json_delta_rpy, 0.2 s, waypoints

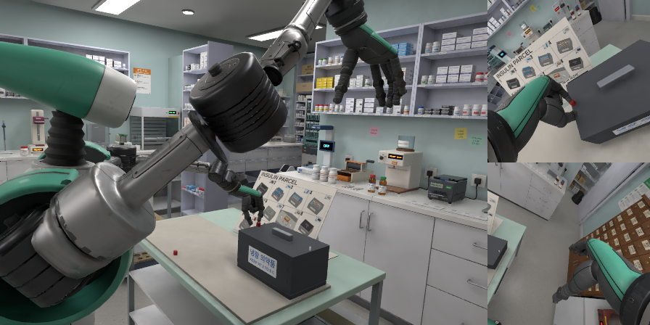R 562 -138 558, 0 0 -100, 100 0 0, 96, tips 15 -12 123, 21 106 124, 4 106 125, -13 107 122, -28 104 102. L 554 320 165, 17 -6 -98, -95 -27 -15, 11, tips 15 -28 125, 15 -65 125, 6 -44 74, -10 -40 66, -22 -39 60. Base. Camera 96 -665 523, 38 91 -15, 93 -38 4

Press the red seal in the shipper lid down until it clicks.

{"right": {"position": {"x": 6.3, "y": 2.3, "z": -2.2}, "rotation": {"roll": -0.1, "pitch": 0.1, "yaw": -0.1}}, "left": {"position": {"x": -2.3, "y": 0.5, "z": -18.8}, "rotation": {"roll": -0.2, "pitch": 3.1, "yaw": 0.0}, "thumb": {"thumb_x": -0.1, "thumb_y": -0.1, "thumb_z": 0.0}, "index": {"index_x": -0.1, "index_y": 0.8, "index_z": 0.6}, "middle": {"middle_x": -0.2, "middle_y": 0.0, "middle_z": -0.1}, "ring": {"ring_x": -0.1, "ring_y": -0.6, "ring_z": -0.8}, "little": {"little_x": 0.2, "little_y": -1.2, "little_z": -1.3}}, "base": {"forward": -0.1, "left": -0.1, "turn_left": 0.0}}
